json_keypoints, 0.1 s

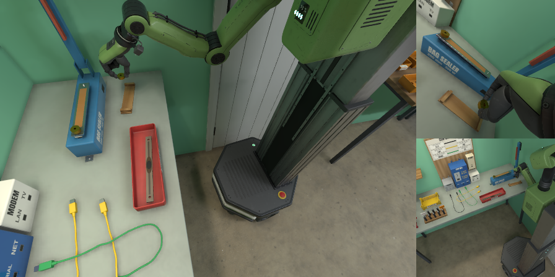R 581 -278 932, -3 -15 -99, 98 -19 0, 10, tips 15 28 124, 15 62 125, 7 45 63, -10 43 56. Base. Camera 506 366 1419, -22 -50 -84, -94 35 4
{"arm": {"points": [584.4, -260.0, 1050.4, 565.6, -275.2, 931.9, 595.4, -280.9, 931.7], "thumb": [15.0, 28.0, 124.2], "index": [15.3, 62.0, 125.4], "middle": [7.0, 44.8, 62.9], "ring": [-9.8, 43.5, 55.5]}, "base": [0.0, 0.0, 0.000]}

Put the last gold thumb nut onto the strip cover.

{"arm": {"points": [632.9, -263.5, 1059.6, 619.8, -280.1, 941.1, 639.5, -283.3, 941.0], "thumb": [16.8, 42.4, 120.3], "index": [17.4, 48.4, 121.2], "middle": [6.9, 44.8, 62.9]}}
